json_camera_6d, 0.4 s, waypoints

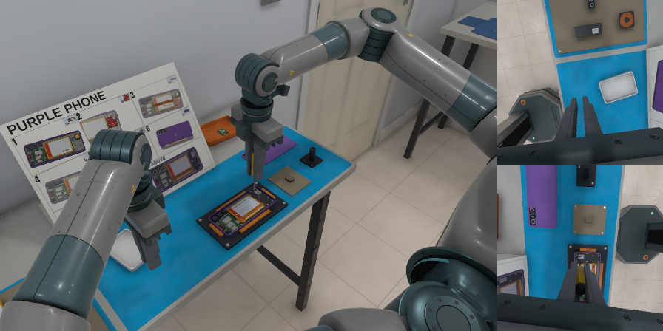R 15 17 906, -1 75 66, 61 53 -60, 14. L -187 179 716, 0 75 66, -69 -48 55, 13. Base. Camera 1545, 0 -75 -66
{"right": {"position": [0.015, 0.017, 0.906], "rotation": [0.794, -0.395, 0.462, 0.607, 0.525, -0.596], "gripper": 0.014}, "left": {"position": [-0.187, 0.179, 0.716], "rotation": [-0.727, 0.449, -0.519, -0.687, -0.481, 0.545], "gripper": 0.013}, "base": [0.000, 0.000, 0.000]}

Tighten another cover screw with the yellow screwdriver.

{"right": {"position": [0.032, 0.021, 0.900], "rotation": [-0.061, -0.653, 0.755, 0.998, -0.036, 0.049], "gripper": 0.000}, "left": {"position": [-0.187, 0.179, 0.716], "rotation": [-0.727, 0.449, -0.520, -0.687, -0.481, 0.545], "gripper": 0.013}, "base": [0.000, 0.000, 0.000]}
